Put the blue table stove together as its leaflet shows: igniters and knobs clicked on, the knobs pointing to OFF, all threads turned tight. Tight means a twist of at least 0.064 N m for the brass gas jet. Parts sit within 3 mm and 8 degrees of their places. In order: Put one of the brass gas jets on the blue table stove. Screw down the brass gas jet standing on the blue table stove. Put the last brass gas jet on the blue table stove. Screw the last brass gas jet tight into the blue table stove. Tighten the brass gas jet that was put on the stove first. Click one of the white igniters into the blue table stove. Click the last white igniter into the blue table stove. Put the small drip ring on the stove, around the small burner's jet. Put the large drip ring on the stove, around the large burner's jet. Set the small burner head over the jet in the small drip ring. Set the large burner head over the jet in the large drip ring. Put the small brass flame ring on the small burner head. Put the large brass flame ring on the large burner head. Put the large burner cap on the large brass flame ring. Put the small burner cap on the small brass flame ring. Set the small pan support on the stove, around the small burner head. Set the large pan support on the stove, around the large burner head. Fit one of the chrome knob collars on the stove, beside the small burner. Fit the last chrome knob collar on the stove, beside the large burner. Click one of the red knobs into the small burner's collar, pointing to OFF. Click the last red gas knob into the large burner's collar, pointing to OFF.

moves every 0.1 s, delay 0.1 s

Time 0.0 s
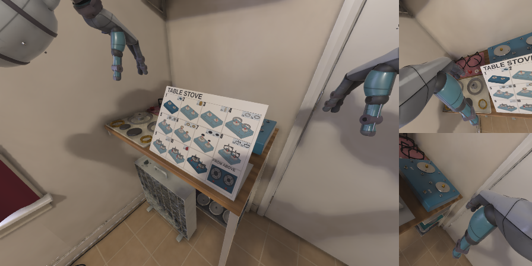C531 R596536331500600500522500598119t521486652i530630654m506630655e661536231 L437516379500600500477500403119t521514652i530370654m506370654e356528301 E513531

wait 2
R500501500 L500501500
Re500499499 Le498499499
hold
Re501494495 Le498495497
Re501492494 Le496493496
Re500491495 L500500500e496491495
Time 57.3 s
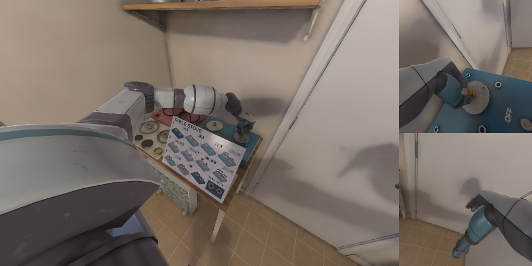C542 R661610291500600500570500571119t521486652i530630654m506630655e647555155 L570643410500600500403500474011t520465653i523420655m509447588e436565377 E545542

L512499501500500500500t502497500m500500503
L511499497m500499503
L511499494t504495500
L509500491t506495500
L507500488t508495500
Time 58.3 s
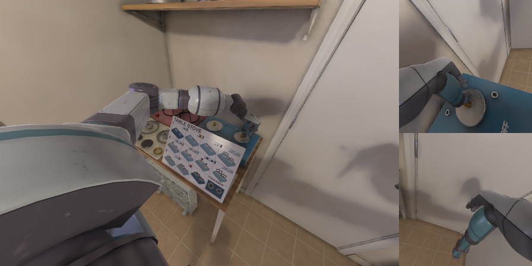C542 R661609291500600501570500571119t521486652i530630654m506630655e647555155 L574643405500600500403500474008t526461653i523420655m509446592e440566377 E545542

L490500501t495502501
L491500505t494502501
L492500508t494501500e495495500
L494501511t493501500
L497500514t492500499
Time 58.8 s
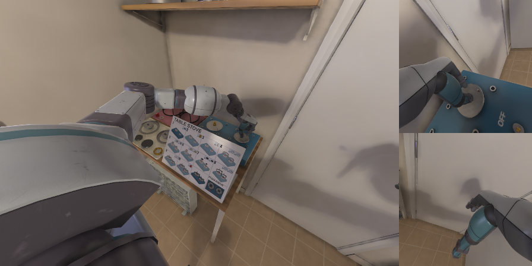C542 R661609291500600501570500571119t521486652i530630654m506630655e647555156 L570643407500600500404500474013t525467654i523420655m509446592e436565377 E545542

L503501513t492497498
L507501511t495495498
L511500506t499496499
L511499502
L511499498t503499500
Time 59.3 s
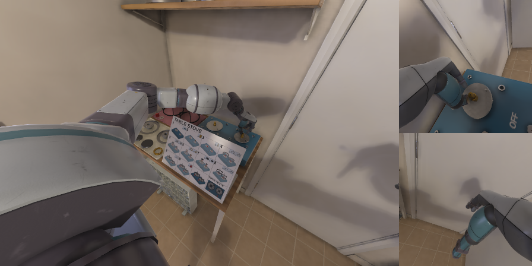C542 R661610291500600500570500571119t521486652i530630654m506630655e647555155 L573643411500600499403500474010t517463653i523420655m509446592e439566377 E545542

L509500495t505500501
L507500492t506500501
L505501489t508499501
L501501486t509501501
L497502485t510503501
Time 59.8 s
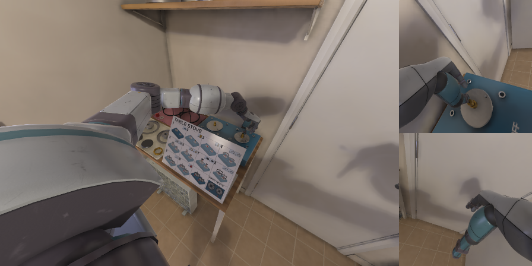C542 R661610291500600500570500571119t521486652i530630654m506630655e647555155 L576643408500600499403500475004t518457652i523420655m509446592e442566377 E545542

L492502488t508507502
L489501493t504508501
L489499499t499504501
L490500502t496500500
L491501505t495499500
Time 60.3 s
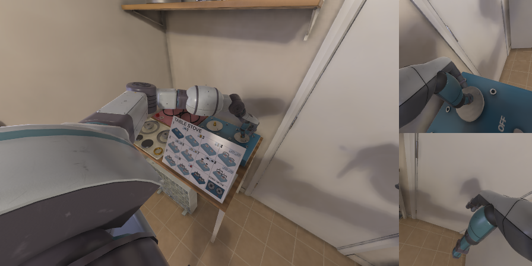C542 R661609291500600500570500571119t521486652i530630654m506630655e647555155 L572643405500600500403500474011t526465654i523420655m509446592e438566377 E545542

L493501507t495498499
L495500510t493499499
L498500513
L502500514t492496499e506497502
L507501512t494493498
